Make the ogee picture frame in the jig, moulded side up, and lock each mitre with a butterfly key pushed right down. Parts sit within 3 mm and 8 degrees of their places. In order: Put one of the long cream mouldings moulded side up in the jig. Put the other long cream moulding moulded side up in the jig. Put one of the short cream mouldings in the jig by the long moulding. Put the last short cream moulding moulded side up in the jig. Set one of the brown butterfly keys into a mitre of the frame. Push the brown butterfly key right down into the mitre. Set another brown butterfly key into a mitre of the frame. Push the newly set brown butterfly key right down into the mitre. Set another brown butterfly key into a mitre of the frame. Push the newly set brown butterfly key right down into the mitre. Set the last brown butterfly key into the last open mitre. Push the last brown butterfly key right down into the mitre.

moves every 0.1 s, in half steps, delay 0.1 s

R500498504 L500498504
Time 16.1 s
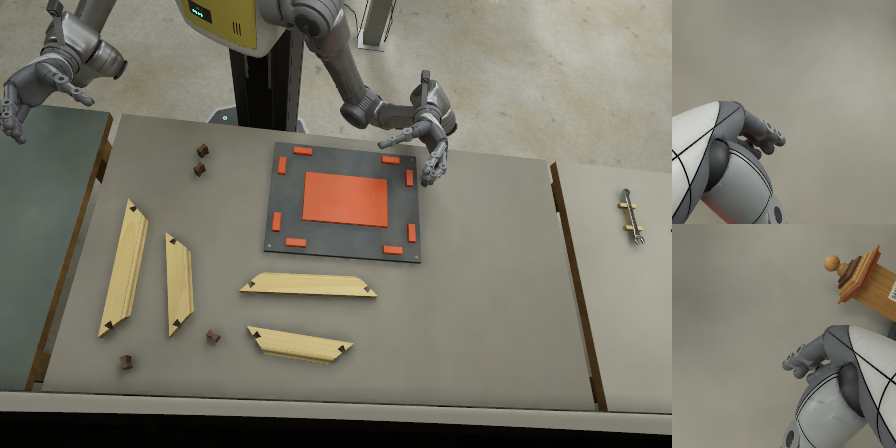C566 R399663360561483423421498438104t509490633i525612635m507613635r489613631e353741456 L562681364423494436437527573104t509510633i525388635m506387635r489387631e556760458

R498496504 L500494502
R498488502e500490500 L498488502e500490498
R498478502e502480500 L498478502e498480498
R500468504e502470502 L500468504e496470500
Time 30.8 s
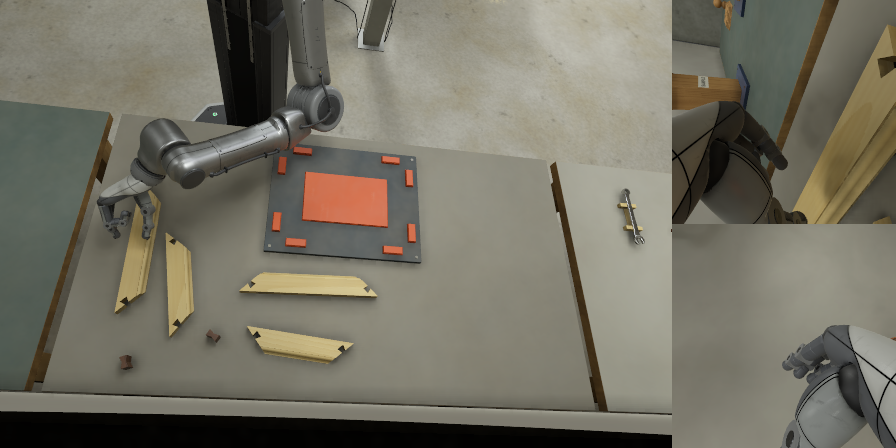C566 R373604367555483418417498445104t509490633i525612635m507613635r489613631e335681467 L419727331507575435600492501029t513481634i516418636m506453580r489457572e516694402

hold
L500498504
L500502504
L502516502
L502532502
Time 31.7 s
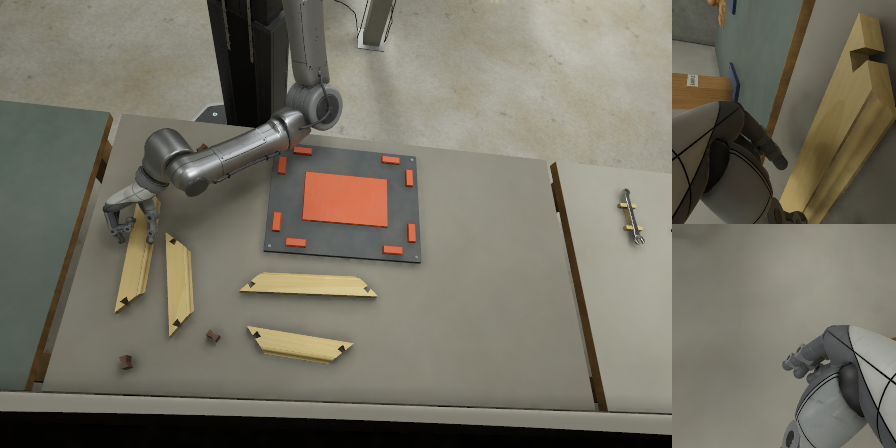C566 R373604367555483418417498445104t509490633i525612635m507613635r489613631e335681467 L419735331507576435600492501029t513481634i516418636m506453580r489457572e515696405

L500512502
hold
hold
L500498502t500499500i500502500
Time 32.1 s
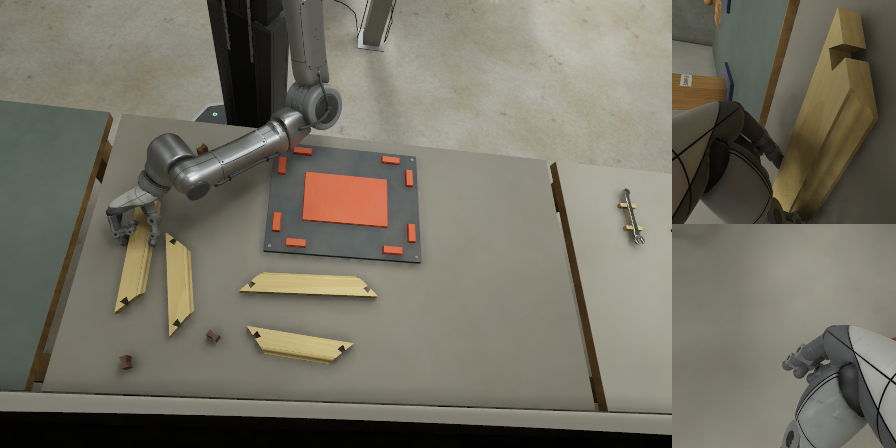C566 R373604367555483418417498445104t509490633i525612635m507613635r489613631e335681467 L419738331507576435600492501029t513481634i516418636m506453580r489457572e515696406

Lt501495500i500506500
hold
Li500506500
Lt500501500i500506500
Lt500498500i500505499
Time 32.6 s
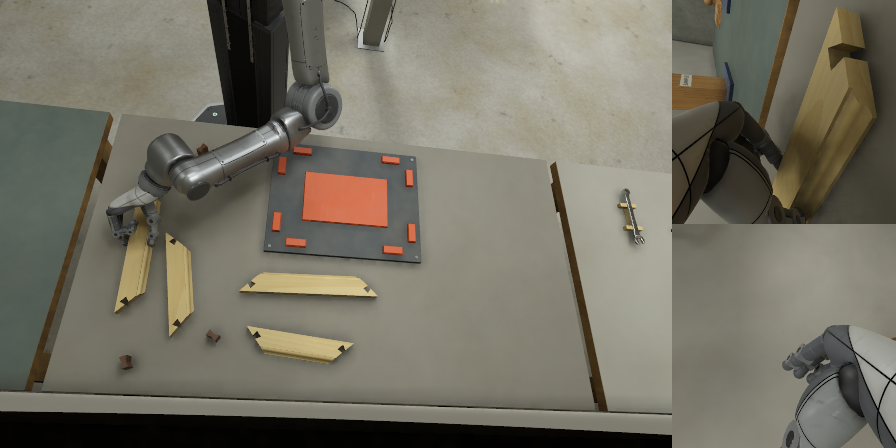C566 R373604367555483418417498445104t509490633i525612635m507613635r489613631e335681467 L419738331507576435600492501024t514477634i516422636m506453580r489457572e515696406

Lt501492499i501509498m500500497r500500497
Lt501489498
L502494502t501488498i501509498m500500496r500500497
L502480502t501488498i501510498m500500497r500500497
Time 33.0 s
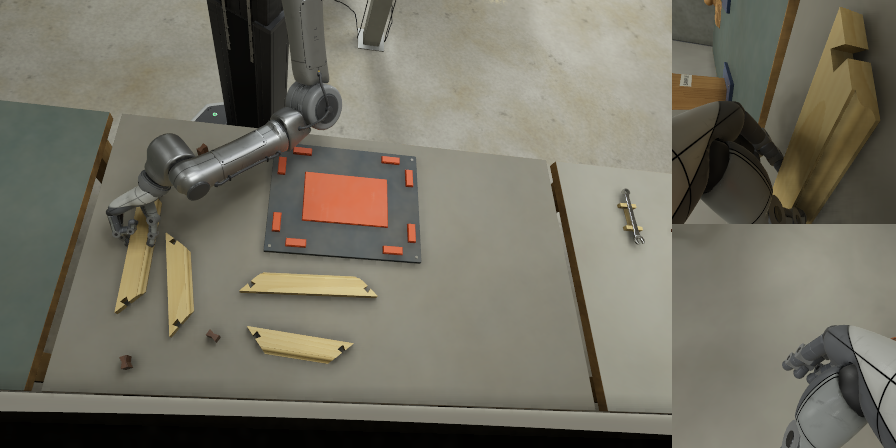C566 R373604367555483418417498445104t509490633i525612635m507613635r489613631e335681467 L419738331507576435600492501022t514477634i517425635m507453578r489457569e515696406

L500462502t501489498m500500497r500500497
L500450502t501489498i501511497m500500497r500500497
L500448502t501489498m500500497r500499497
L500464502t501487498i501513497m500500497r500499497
